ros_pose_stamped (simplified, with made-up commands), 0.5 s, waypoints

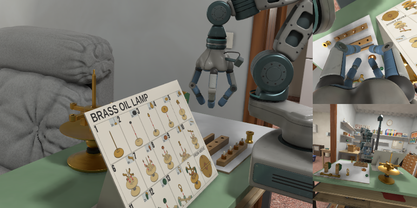R 356 -11 196, 0 0 -100, 92 40 0, 38, tips 0 -29 158, 29 0 157, 0 28 157, -28 0 158. Base. Camera -136 1074 498, 52 -81 -26, -84 -55 4
pose: {position: {x: 0.3564, y: -0.0111, z: 0.1962}, orientation: {x: 0.548, y: 0.836, z: 0.000, w: 0.001}}
gripper: {position: 0.0383}
thumb: {thumb_x: 0.0000, thumb_y: -0.0288, thumb_z: 0.1575}
index: {index_x: 0.0286, index_y: 0.0000, index_z: 0.1575}
middle: {middle_x: 0.0000, middle_y: 0.0285, middle_z: 0.1572}
ring: {ring_x: -0.0282, ring_y: 0.0000, ring_z: 0.1577}
base: {forward: 0.0000, left: 0.0000, turn_left: 0.000}

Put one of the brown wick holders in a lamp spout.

pose: {position: {x: 0.2951, y: 0.0036, z: 0.0920}, orientation: {x: 0.378, y: 0.926, z: 0.001, w: 0.002}}
gripper: {position: 0.0380}
thumb: {thumb_x: 0.0000, thumb_y: -0.0288, thumb_z: 0.1576}
middle: {middle_x: 0.0000, middle_y: 0.0292, middle_z: 0.1572}
ring: {ring_x: -0.0281, ring_y: 0.0000, ring_z: 0.1577}
